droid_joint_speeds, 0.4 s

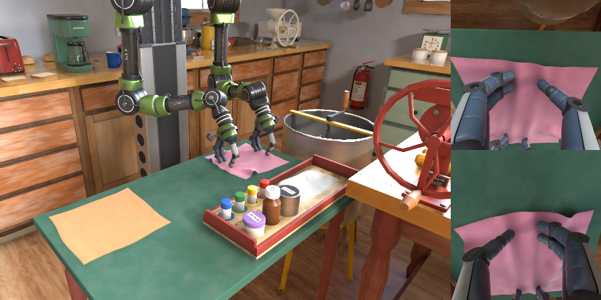R joints -30 -12 114 -23 -69 -143, 414 -76 20, 0 1 -100, -100 10 0, 35, tips 0 -27 145, 12 26 146, -12 25 146. L joints -21 -10 113 -11 -65 -163, 441 104 22, -2 0 -100, 100 -8 -2, 36, tips 0 27 146, 12 -26 147, -12 -26 147. Torso joints 601. Base. Camera 1218 -894 582, -64 65 -41, 70 71 2

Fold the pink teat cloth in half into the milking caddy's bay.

[0.01, 0.00, 0.00, 0.00, 0.01, -0.01, 0.72, 0.000, 0.000, 0.000, 0.000, 0.000, 0.000, 0.000, 0.000, 0.000, -0.02, -0.02, 0.00, -0.03, 0.04, 0.02, 0.71, 0.000, 0.000, 0.000, 0.000, 0.000, 0.000, 0.000, 0.000, 0.000, 0.000, 0.000, 0.000, 0.000]
